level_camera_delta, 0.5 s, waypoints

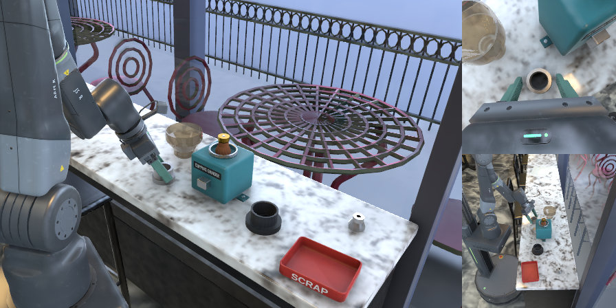R -146 543 875, 46 87 19, 38 0 -92, 70. Camera 574, 2 49 87, 100 -4 0

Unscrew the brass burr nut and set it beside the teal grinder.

R486455491505512505476
